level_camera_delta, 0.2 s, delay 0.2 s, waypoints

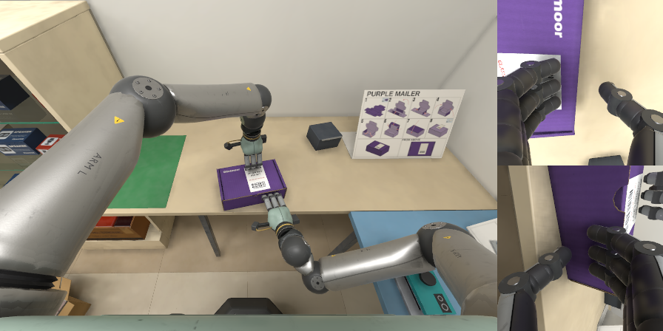R 79 652 365, -19 45 87, -10 -89 44, 17, tips 0 -18 145, 23 16 146, 0 16 146, -23 16 146. L 6 590 524, -3 99 14, -22 -14 97, 41, tips 0 30 145, 23 -29 147, 0 -29 146, -23 -29 147. Base. Head 0 50. Camera 691, 0 77 64, 100 0 0

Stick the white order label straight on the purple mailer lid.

R500500499500500500501t500499500i500500500m500500500r500500500 L500510480501499501501t500501500i500500500m500500500r500501500 B501500500
